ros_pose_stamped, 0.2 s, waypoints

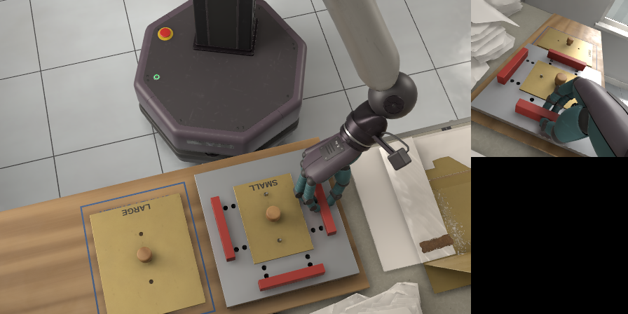R 603 280 54, 33 13 -93, 37 -93 0, 11, tips 16 38 123, 22 64 124, 4 64 123, -10 40 66, -22 39 60. Camera 977 164 1094, -39 -5 -92, -13 99 0
pose: {position: {x: 0.6032, y: 0.2802, z: 0.0541}, orientation: {x: -0.966, y: -0.185, z: -0.180, w: 0.033}}
gripper: {position: 0.0111}
thumb: {thumb_x: 0.0163, thumb_y: 0.0381, thumb_z: 0.1232}
index: {index_x: 0.0221, index_y: 0.0645, index_z: 0.1240}
middle: {middle_x: 0.0039, middle_y: 0.0639, middle_z: 0.1231}
ring: {ring_x: -0.0100, ring_y: 0.0402, ring_z: 0.0659}
little: {little_x: -0.0215, little_y: 0.0392, little_z: 0.0597}

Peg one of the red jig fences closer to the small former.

pose: {position: {x: 0.6048, y: 0.2760, z: 0.0712}, orientation: {x: -0.966, y: -0.184, z: -0.180, w: 0.032}}
gripper: {position: 0.0000}
thumb: {thumb_x: 0.0168, thumb_y: 0.0526, thumb_z: 0.1179}
index: {index_x: 0.0215, index_y: 0.0577, index_z: 0.1219}
middle: {middle_x: 0.0043, middle_y: 0.0569, middle_z: 0.1201}
ring: {ring_x: -0.0100, ring_y: 0.0403, ring_z: 0.0659}
little: {little_x: -0.0210, little_y: 0.0391, little_z: 0.0590}
